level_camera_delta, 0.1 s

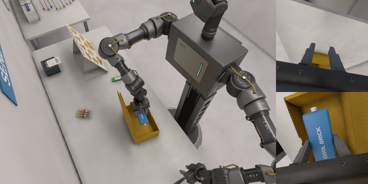R 20 1159 581, 8 98 -18, -95 2 -33, 55. L 256 1148 239, -35 87 36, -82 -9 -56, 35. Base. Camera 1289, 0 84 54, 100 0 0

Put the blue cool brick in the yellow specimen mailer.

R500510493501494503490 L500500500 B500500500
